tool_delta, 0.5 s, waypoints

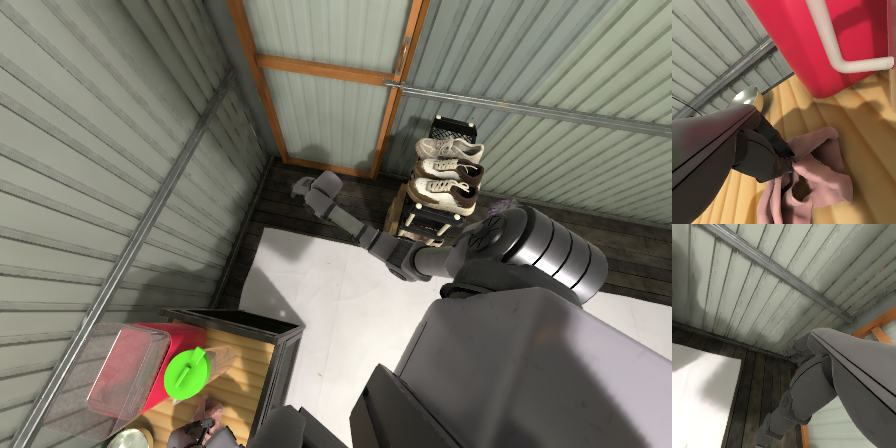R -119 794 407, 0 100 0, -82 0 57, 96, tips 15 -12 123, 26 105 124, 5 106 125, -16 106 122, -40 102 103. L -435 892 -339, 0 100 0, 100 0 -1, 0, tips 13 -40 125, 21 -51 126, 5 -51 126, -11 -47 122, -28 -48 109. Base. Head -55 69. Camera 912, 0 93 36, 100 0 0

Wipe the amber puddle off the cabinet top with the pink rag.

R501500500 L465494508500500500500t508455473i498527486m500514493r500500500l500500500 B500500500
